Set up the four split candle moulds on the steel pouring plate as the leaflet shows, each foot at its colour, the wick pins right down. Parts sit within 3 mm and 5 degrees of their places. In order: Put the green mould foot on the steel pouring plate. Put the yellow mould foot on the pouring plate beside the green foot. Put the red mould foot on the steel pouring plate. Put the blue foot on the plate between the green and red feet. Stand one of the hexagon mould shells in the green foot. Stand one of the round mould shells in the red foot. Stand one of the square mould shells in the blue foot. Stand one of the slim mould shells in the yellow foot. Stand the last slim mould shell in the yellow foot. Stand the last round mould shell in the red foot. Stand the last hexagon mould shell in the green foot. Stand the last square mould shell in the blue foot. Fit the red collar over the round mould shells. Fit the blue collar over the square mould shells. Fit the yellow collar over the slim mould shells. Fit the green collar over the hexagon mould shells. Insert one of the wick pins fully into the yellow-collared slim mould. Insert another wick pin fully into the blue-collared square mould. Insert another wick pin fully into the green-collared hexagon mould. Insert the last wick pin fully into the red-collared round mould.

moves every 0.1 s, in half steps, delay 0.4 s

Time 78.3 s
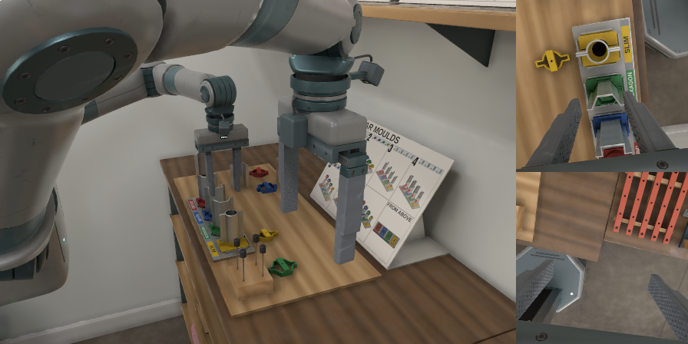C524 R516579371500600500541500409128e471500300 L474626507501600500405501468057e413562566

L466504624502504500500e416506521
L466506624e424502516
L466508624
L465508622502502500500
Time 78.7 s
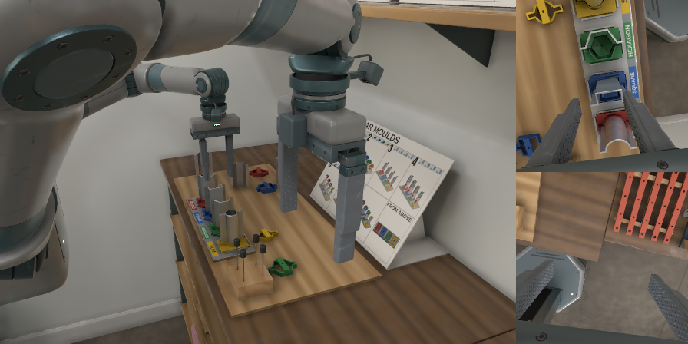C524 R516579371500600500541500409128e471500299 L469626526501600499405500469057e395565573

L465508622
L465508622500504502500
L466508624
L466508624502502500500
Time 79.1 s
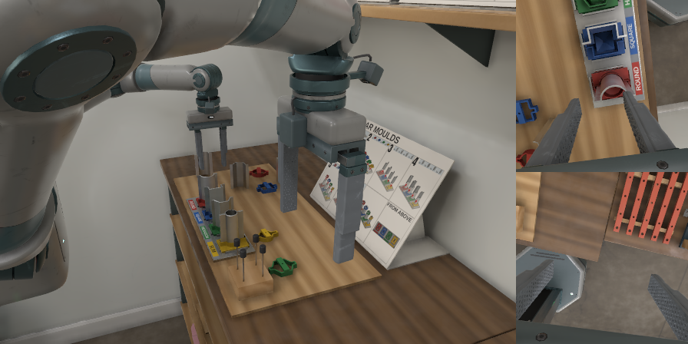C524 R516579371500600500541500409128e471501300 L463628549501600500404501471057e380566576

L465508622502502500500e465500500
L465510620502502500500
L468510616502502500500
L473510598502502500500
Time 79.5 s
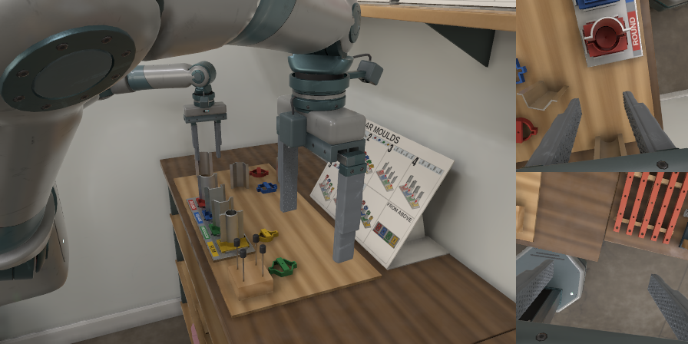C524 R516579371500600500541500409128e471501300 L457630571500600499404499473057e371568576

L479508577
L487504543
L493500518
hold
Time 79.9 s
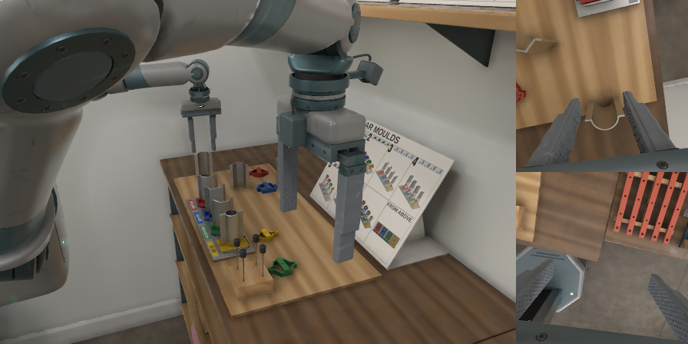C524 R516579371500600500541500409128e471501300 L450632595500600499403500474057e367568576

hold
hold
hold
hold
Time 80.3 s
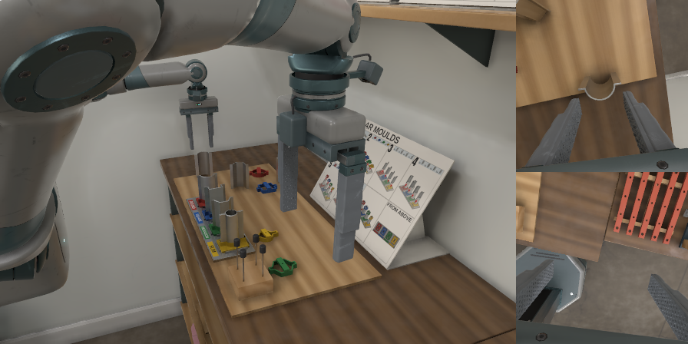C524 R516579371500600500541500409128e471501300 L449633601500600499403500474057e367569576

L501496496
hold
hold
L499498496
hold
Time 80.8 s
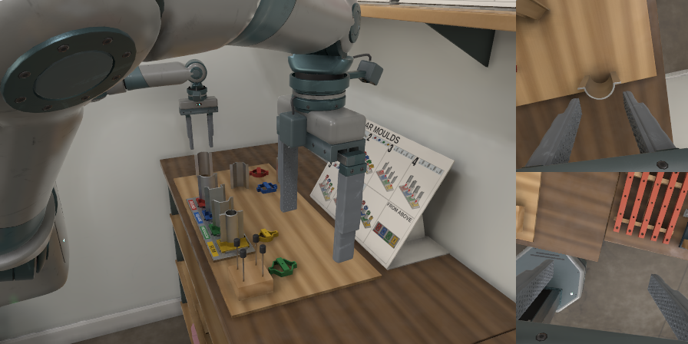C524 R516579371500600500541500409128e471501300 L449633601500600500403500474057e367569576

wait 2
L500520498
L499542496
L499548494
L499538494
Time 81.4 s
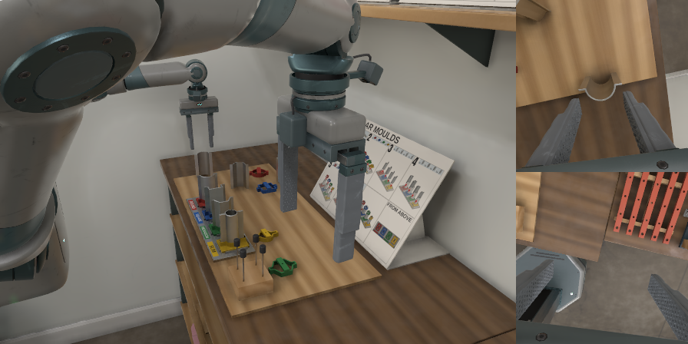C524 R516579371500600500541500409128e471501300 L449633601500600500403500474057e367569576

L499520494
hold
hold
hold
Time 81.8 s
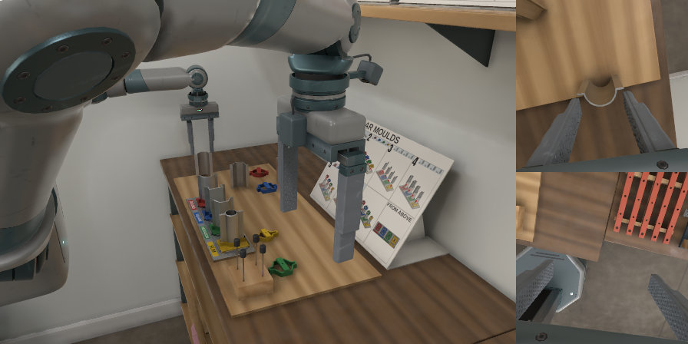C524 R516579371500600500541500409128e471501300 L449640600500600500403500474057e367571576

L500498498500500500477
hold
hold
hold
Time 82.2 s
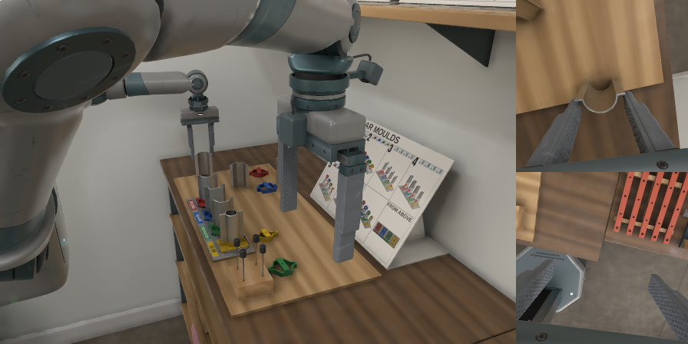C524 R516579371500600500541500409128e471501300 L449641600500600500403500474057e367572576

L499492496
L501470484
L504442467502498500490e498478498
L509422437502496500500e502472500
L512416410500496500500e504472499
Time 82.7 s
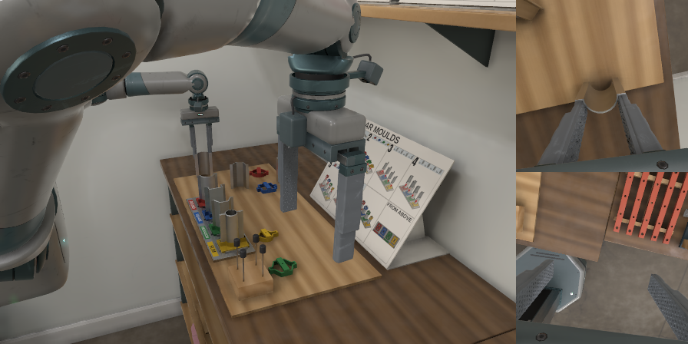C524 R516579371500600500541500409128e471501300 L449641600500600500403500474042e367572576

L515422392498496500500e514478499
L518428385498496500500e520476498
L519434381498496500500
L518438377498496500500
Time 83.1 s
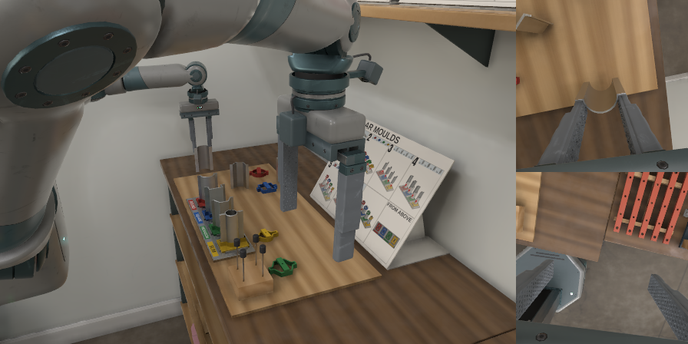C524 R516579371500600500541500409128e471500300 L451630590501600501404501473042e367568576

L518444375498494500500
L517454379
L514482396498496502500
L510512421
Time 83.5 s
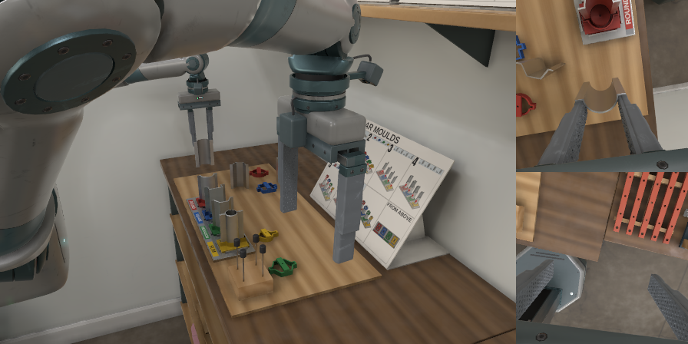C524 R516579371500600500541500409128e471501300 L454618570501600501405501470042e370564576

L506558454498498500500
L502590479
L497596494e494532503
L498580498
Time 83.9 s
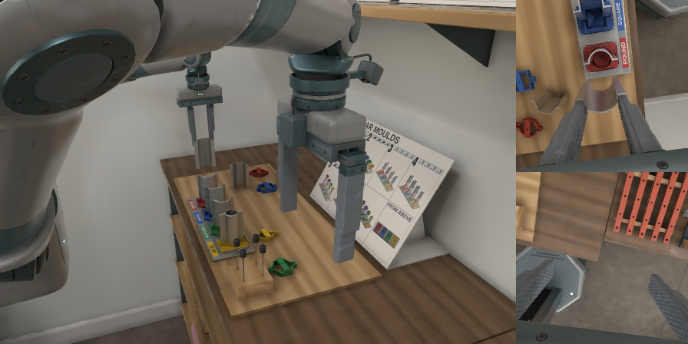C524 R516579371500600500541500409128e471501300 L458615550500600501405500468042e377561575

L498548500
hold
L500502498
hold
